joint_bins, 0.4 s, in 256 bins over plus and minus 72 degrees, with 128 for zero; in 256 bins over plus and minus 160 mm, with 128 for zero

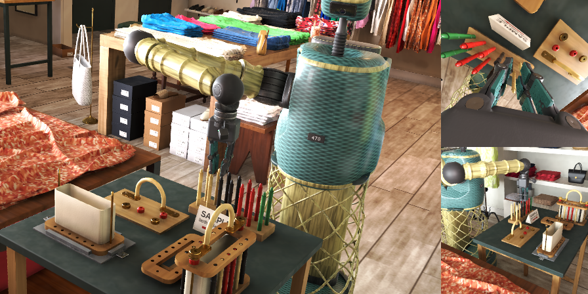R joints 113 51 76 116 104 87 60, 654 -191 179, 1 0 -100, 5 -100 0, 20. Torso joints 540. Base. Camera 2037 277 801, -88 -30 -36, -36 93 10

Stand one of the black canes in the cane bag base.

129 124 129 137 130 125 162 45 129 128 128 128
